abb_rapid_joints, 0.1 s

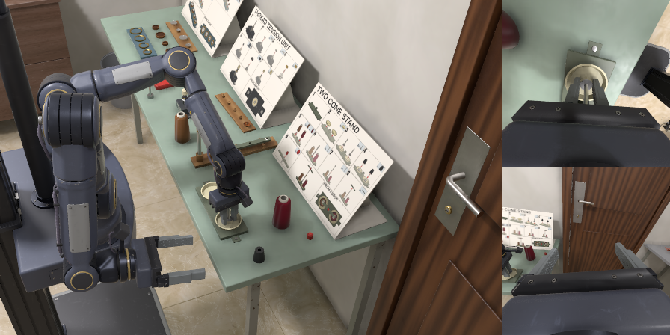R joints 105 4 0 140 83 91 2, 226 -447 361, 99 -13 -11, -10 -97 24, 110. L joints -7 85 36 80 105 -58 -3, 447 -93 30, 0 0 -100, -99 -15 0, 23. Torso joints 574. Base. Camera 15 -1174 1302, 31 67 -67, 92 -39 4
T_ROB_R: MoveAbsJ [105.4,3.7,-0.1,140.4,83.0,90.9,1.7], vmax, fine, tool0;
T_ROB_R: g_MoveTo 110.0;
T_ROB_L: MoveAbsJ [-7.4,85.2,36.3,79.8,104.8,-58.5,-2.7], vmax, fine, tool0;
T_ROB_L: g_MoveTo 23.1;
Set_torso [574.1];
Set_base [0.0,0.0,0.0];

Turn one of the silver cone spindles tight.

T_ROB_L: MoveAbsJ [-6.1,86.1,38.1,79.8,102.9,-60.0,-29.3], vmax, fine, tool0;
T_ROB_L: g_MoveTo 9.9;
Set_base [0.1,-0.1,0.0];
